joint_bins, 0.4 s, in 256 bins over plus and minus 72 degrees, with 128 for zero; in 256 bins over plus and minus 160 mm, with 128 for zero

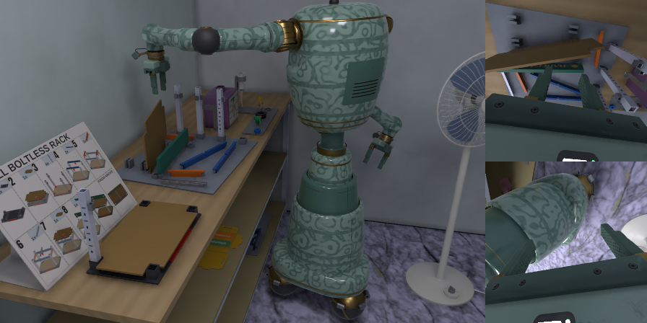R joints 22 -5 117 64 125 98 46, 77 -342 599, 0 49 -87, 1 -87 -49, 110. L joints 72 99 -71 87 -120 105 -10, 306 643 1076, 0 0 -100, 59 -81 0, 46. Torso joints 398. Base. Camera -1382 1201 1566, 79 -44 -42, -49 -87 -2

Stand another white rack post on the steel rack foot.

128 128 128 128 128 128 128 255 129 111 138 131 114 143 144 106 128 128 128 128
